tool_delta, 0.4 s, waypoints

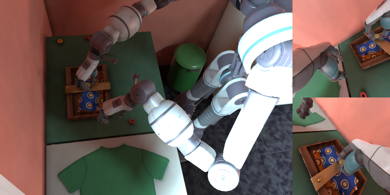R -159 1276 794, 4 100 0, -75 3 -66, 11, tips 22 44 152, 34 75 153, 8 76 154. L -25 1214 592, 0 100 0, 97 0 25, 44, tips 21 -26 153, 30 -90 155, 5 -90 155. Base. Camera 1349, 9 86 50, 99 -11 0

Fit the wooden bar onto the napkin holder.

R500500508500500500489t500502499i499499500m500499500 L500500500500500500501t500501500i500500500 B500500500
